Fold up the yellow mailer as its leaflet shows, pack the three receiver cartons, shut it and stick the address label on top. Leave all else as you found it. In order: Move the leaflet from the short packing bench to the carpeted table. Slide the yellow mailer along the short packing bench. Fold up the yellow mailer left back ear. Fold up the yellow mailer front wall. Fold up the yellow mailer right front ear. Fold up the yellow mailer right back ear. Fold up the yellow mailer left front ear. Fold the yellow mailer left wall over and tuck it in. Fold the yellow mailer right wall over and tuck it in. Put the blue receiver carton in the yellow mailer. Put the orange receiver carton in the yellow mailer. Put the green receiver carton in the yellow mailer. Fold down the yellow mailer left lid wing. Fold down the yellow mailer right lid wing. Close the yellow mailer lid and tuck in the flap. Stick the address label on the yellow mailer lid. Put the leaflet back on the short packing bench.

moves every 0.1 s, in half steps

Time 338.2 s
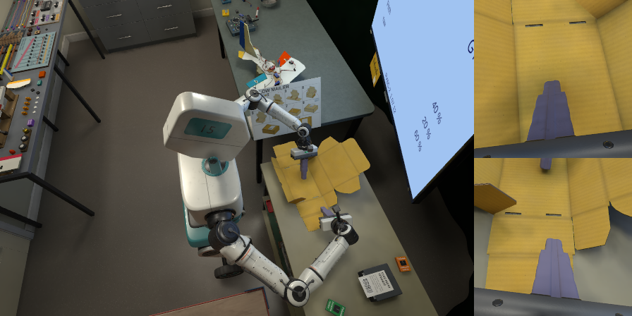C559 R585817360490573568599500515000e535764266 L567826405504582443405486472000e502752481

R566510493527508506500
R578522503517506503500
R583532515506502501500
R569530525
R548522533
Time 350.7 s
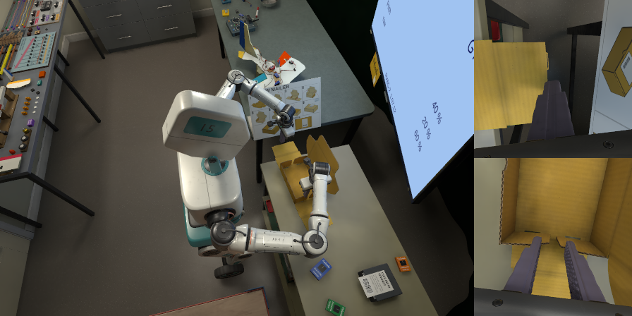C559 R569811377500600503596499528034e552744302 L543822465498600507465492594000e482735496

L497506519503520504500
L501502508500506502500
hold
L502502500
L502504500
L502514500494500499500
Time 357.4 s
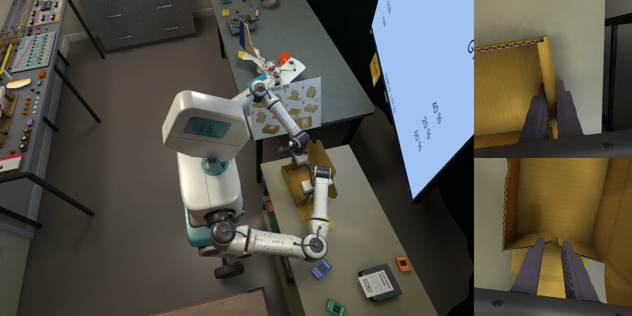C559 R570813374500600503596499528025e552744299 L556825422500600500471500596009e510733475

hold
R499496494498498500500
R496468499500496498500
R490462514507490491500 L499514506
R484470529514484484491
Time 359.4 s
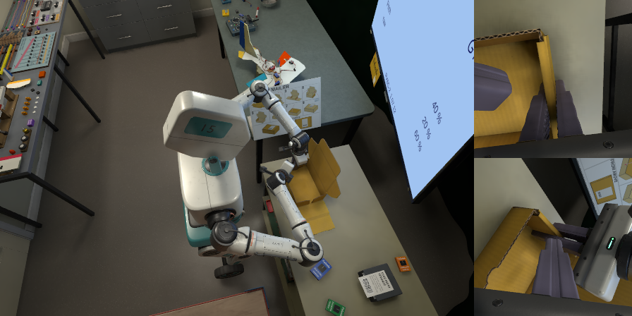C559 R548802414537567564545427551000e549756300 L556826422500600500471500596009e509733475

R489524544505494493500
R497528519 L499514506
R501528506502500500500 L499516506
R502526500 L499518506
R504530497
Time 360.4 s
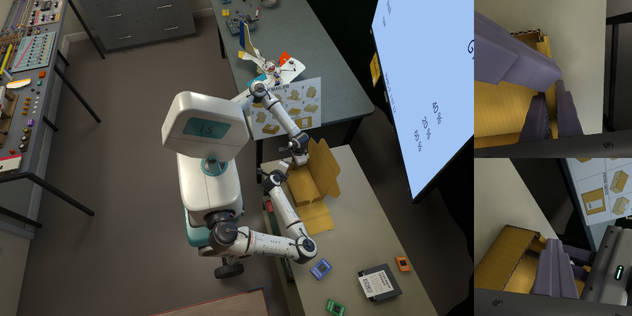C559 R547808420539559571538420546000e547765302 L557827422501600500471500596009e509734475

hold
hold
hold
R507524491 L497518507500500502495
R508490489483500509500
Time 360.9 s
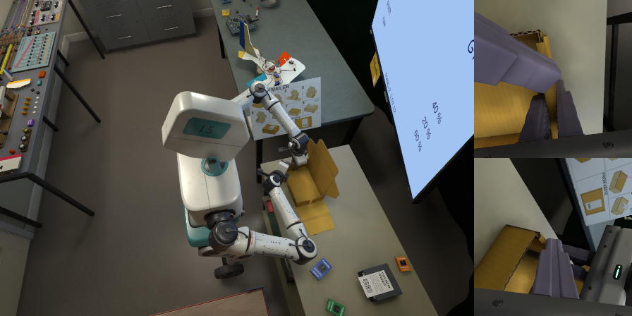C559 R547808419538560570539421547000e547764302 L557827422501600501472500596009e510734475

R511470478481496507500 L497516507
R515462465482492503500
R520472452480484501500e514420463
R524486439474480502500e509420454
R527494433472478503500e502428449
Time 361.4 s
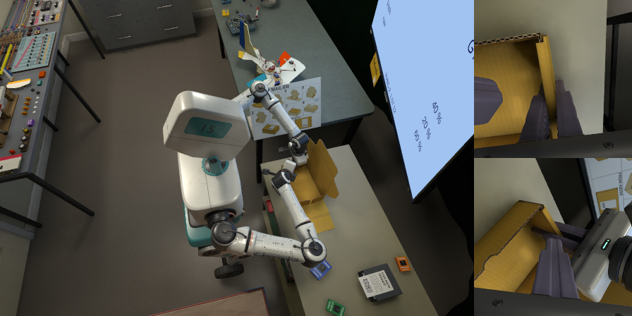C559 R551801408529573561535432564000e551746295 L557827422501600500472500596009e509734475

R527498431472476503500
R527500431472478503500
R527500431472478503500
R529502428472476503500
R529502428472476503500
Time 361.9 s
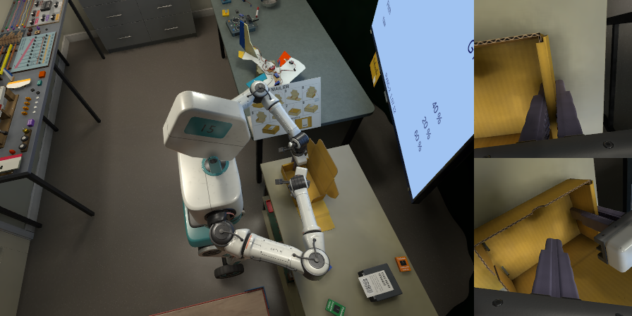C559 R558800389516587546520452585000e549733283 L557827422501600500472500596009e509734475

R530504426472478501500
R534506425472478501500
R536508423472476503500
R538510423472476503500
R540512422472476501500e497486496
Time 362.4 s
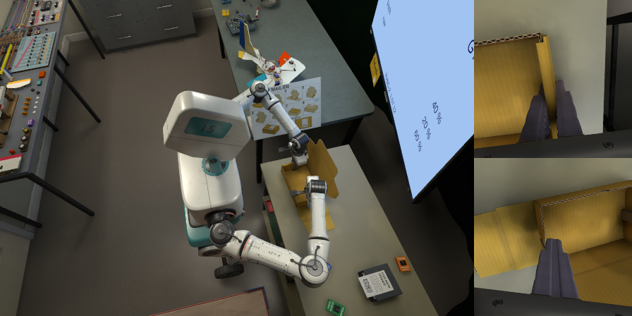C559 R567801368506597525500475597000e547729278 L557827422501600500472500596009e509734475

R542514420472478501500e498484498
R543524418472478501500
R543538416474478500500
R540554421478482500500
R534566425482484501500
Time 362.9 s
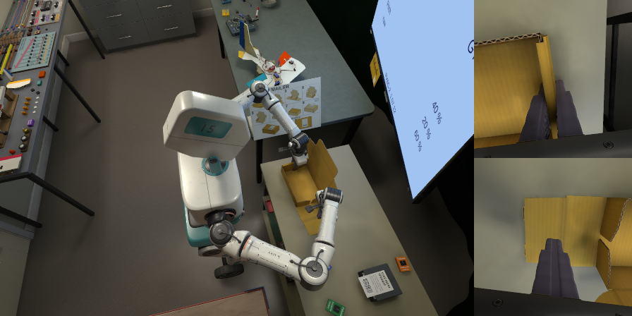C559 R577809345503600502481499598000e546729276 L557827422501600500472500596009e509734475

R531572430482486501500
R528568437484488501500
R518542463490492500500
R506516487
hold
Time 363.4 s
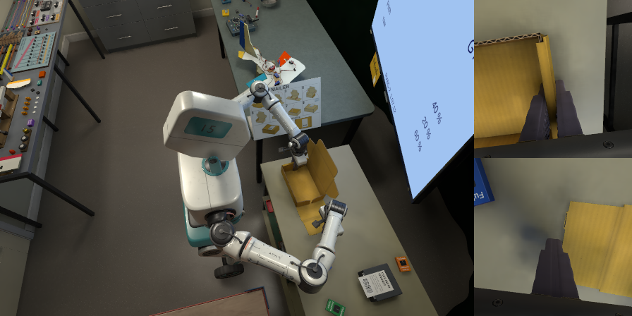C559 R583823332502600491471509595000e546734276 L557827422501600500472500596009e509734475

hold
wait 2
R502500502
R505500503
hold
hold
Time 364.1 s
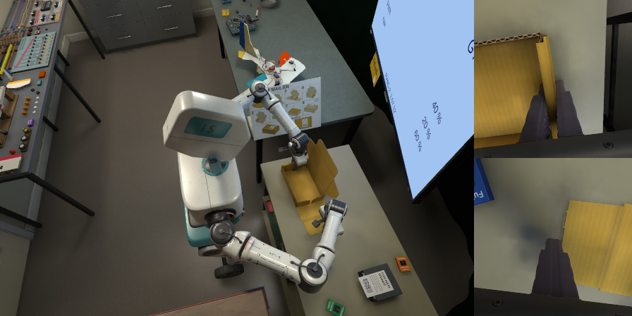C559 R583822332502600491472509596000e546734276 L557827422501600500472500596009e509734475

R500502500
hold
R502508500
R502516498
R502524498
R502526498
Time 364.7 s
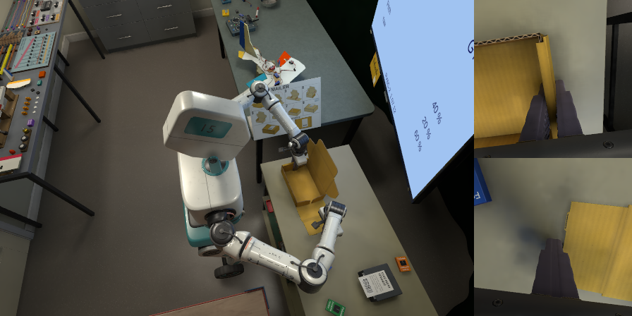C559 R583826332502600491472509596000e546736276 L557827422501600500472500596009e510734475

R499520504
R498510511
R496504515
R495504519
R495494519506500501500
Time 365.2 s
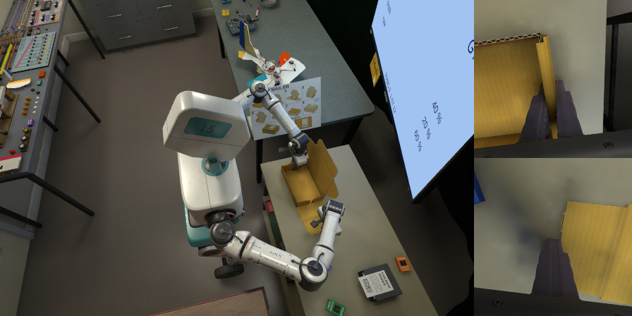C559 R582828333503600491472510596000e546737277 L557827422501600500472500596009e510734475

R495478519517500505500
R497464519526498508500
R496462523528498508500
R494468525526500508500
R494472527526500508500e488496476
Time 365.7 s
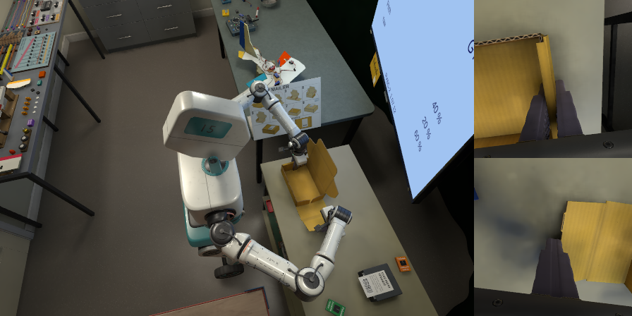C559 R582819336497599510472489595000e543736270 L556827423501600501472500596009e509734475

R491478534530500509500
R489486544532500511500
R485492555534500511500
R482496562534500511500
R485484555534500511520
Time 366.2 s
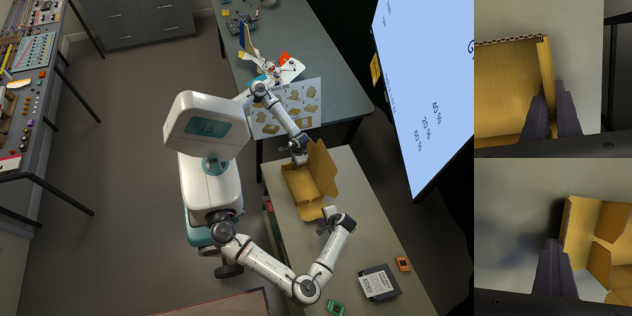C559 R578815347489592538474460588000e540739265 L556827423501600501472500596009e509734475

R485474555532500509500
R483474559528500508537
R482478562521500507500
R482482564515500506540e511506518
R482486564513500504536e514502522
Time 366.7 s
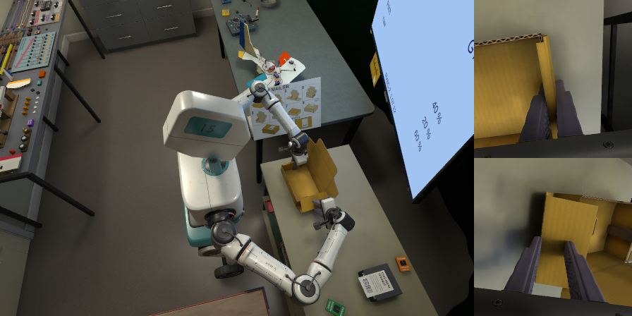C559 R573808364483581556477442578044e540743266 L556827423501600501472499596009e509734475

R484492561509500503517
R483498559504500501500
R488504549496500501500
R494508525485500496500
R499510508479500493500
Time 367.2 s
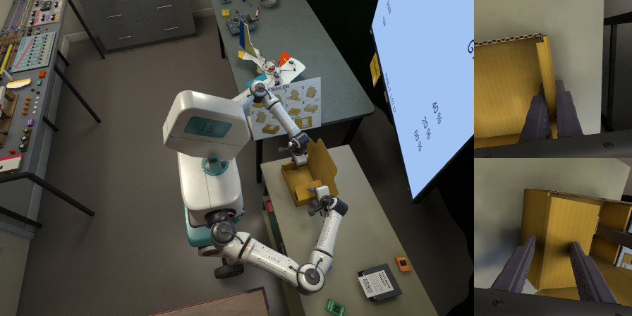C559 R570808375485584553476445580050e544742274 L556827423501600501472499596009e509734475

R500510502474500492500
R500512502474500492500
R500512502474500492500
R502508502481500495500
R502504502491500497500
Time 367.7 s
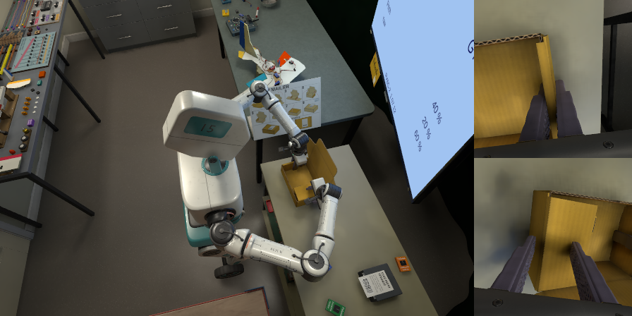C559 R570810376490593535474464589050e549735283 L556827423501600501472500596009e509734475

hold
hold
R501510504489500498500
R501516508479500495496e511478543
R501520506472500492500
